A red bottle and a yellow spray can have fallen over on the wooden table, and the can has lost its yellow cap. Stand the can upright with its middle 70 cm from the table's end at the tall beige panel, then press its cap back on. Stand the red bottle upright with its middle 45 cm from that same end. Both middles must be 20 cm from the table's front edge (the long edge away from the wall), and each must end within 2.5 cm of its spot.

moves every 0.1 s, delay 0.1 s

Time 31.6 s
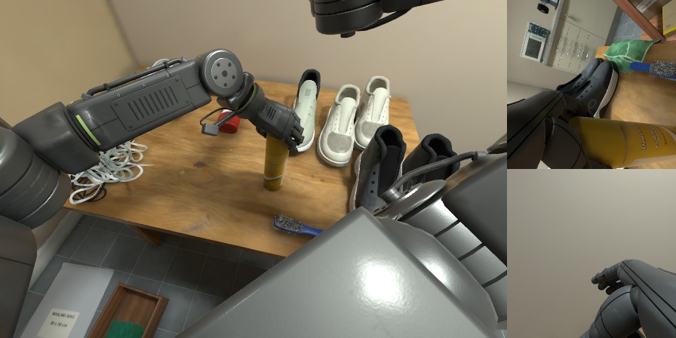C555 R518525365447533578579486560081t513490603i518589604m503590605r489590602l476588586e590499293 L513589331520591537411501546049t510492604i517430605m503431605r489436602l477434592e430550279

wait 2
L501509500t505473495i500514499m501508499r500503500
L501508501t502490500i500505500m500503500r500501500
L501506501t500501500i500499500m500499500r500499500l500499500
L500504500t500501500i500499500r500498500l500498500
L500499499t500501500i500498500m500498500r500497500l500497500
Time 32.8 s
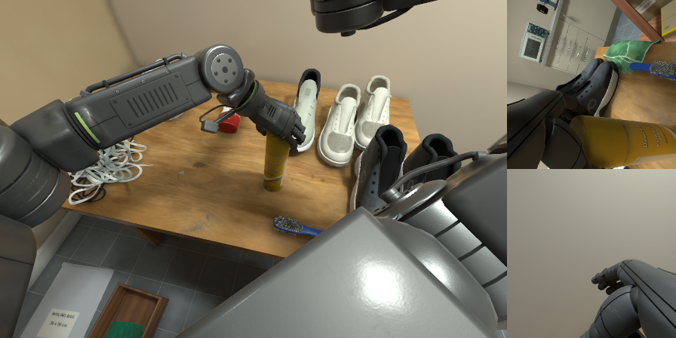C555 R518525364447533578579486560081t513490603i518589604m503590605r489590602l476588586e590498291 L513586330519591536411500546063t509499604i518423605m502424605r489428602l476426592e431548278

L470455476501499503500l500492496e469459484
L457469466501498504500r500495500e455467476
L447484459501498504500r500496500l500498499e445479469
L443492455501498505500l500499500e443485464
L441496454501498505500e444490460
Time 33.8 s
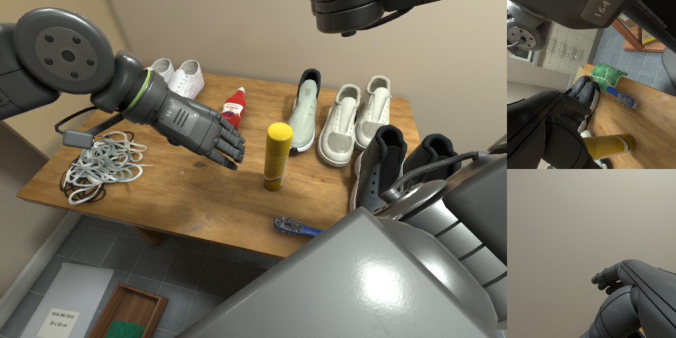C555 R518525365447533578579486560081t513490603i518589604m503590605r489590602l476588586e590498291 L478569304508591541410489542081t512511603i518411604m503411605r490410602l477413586e396531254

L441499454501497506500e463503438
L442499455501497506500e468504436
L448499459e475505440
L457499466500499504500
L472500477
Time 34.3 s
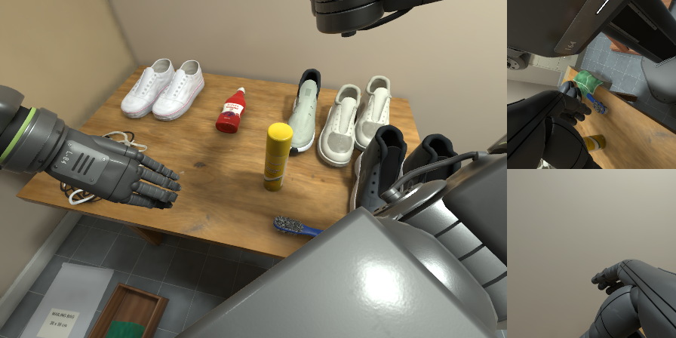C555 R518525365447533578579486560081t513490603i518589604m503590605r489590602l476588586e590498292 L455569287500590543409482538081t512511603i518411604m503411605r490410602l477413586e382533230

hold
hold
hold
hold
hold
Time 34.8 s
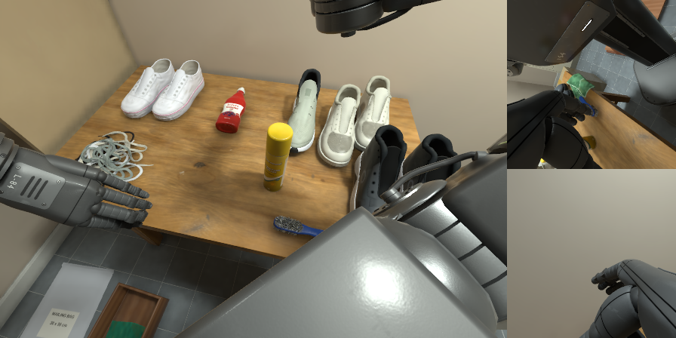C555 R518525365447533578579486560081t513490603i518589604m503590605r489590602l476588586e590498292 L448569281498590543410480538081t512511603i518411604m503411605r490410602l477413586e379534221

hold
R502501500499500501500
R506507502495501504500
R511516505488502509500e508509500 L500499499
R516527508481503516500e513515500
R518538509474504523500e518521501
R517547508467504531500e522528502
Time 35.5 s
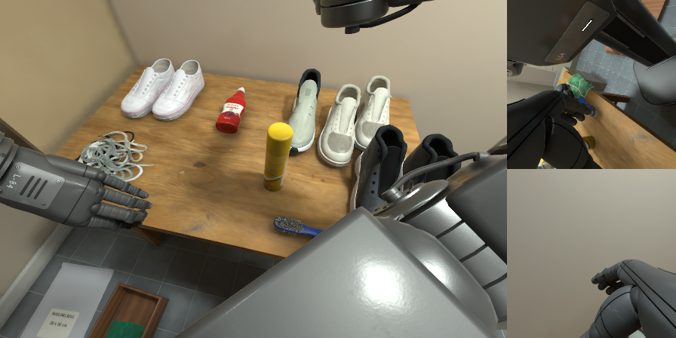C555 R520529366445536575581498559081t513490603i518589604m503590605r489590602l476588586e593501292 L448569281498591542410480538081t512511603i518411604m503411605r490410602l477413586e379534221

R512554505461503540500e525535503
R502556501457503549500e525542506
R490552497454503558500e524549509
R477543496452504567500e521555513 L500500499
R466530499451506574500e515559518
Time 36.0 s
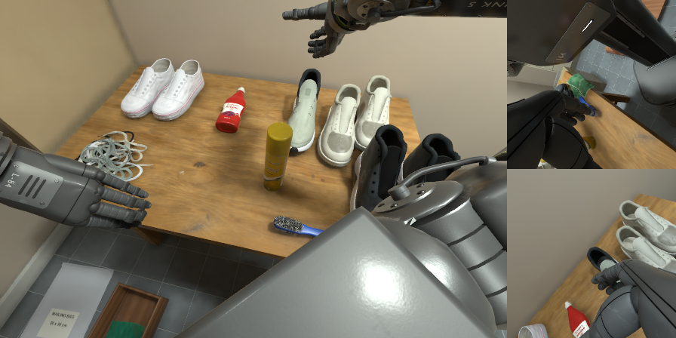C555 R523550368427535558563568538081t513490603i518589604m503590605r489590602l476588586e602515293 L448568281498590542410480538081t512511603i518411604m503411605r490410602l477413586e379534221

R459517506450510578500e509562523
R458505517449514580500e501565528
R460500530448519579500e493563532
R464502542446523576500
R468511552444527569500
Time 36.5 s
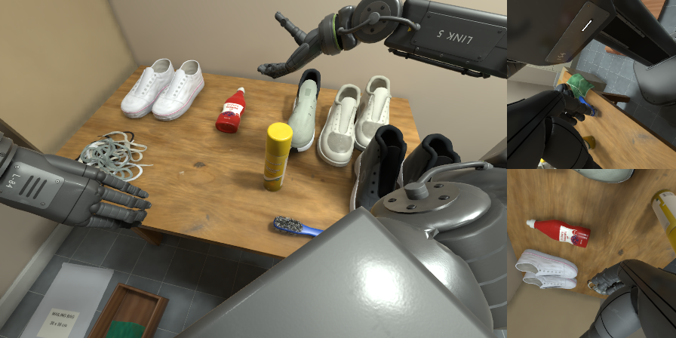C555 R508556372422488561465590473081t513490603i518589604m503590605r489590602l476588586e606540302 L448569281498590542410480538081t512511603i518411604m503411605r490410602l477413586e379534221

R470527557442531559500e467547540
R469543556441532548500e460538540
R466558548442531537500e456529539
R464569537443530526500e452521538
R464575524446528516500e453511534
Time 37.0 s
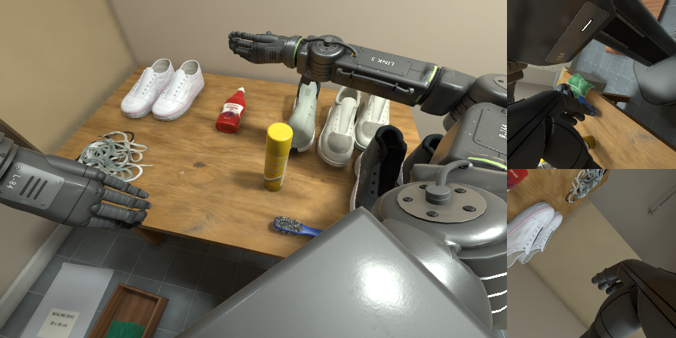C555 R497567395464503593407503464081t513490603i518589604m503590605r489590602l476588586e593558317 L448569281498591542410480538081t512511603i518411604m503411605r490410602l477413586e379534221

R466574511450525507500e453504531
R471568501455521501500
R476560493461518497500
R481549489468515495500e466495517
R486539487475512494500e470494514
